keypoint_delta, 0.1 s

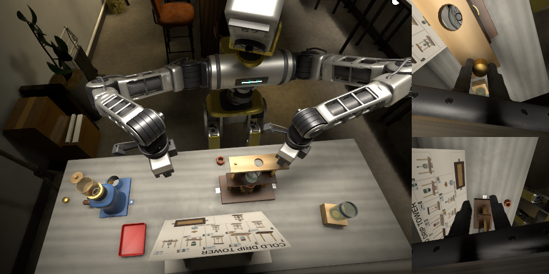R -127 552 230, 0 100 -1, -35 1 94, 32. L 250 631 292, 0 100 0, 62 0 78, 25. Base. Camera 1705, -1 86 52, 100 2 0

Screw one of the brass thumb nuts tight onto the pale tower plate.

R500500500 L500500499489500473509500526 B500500500
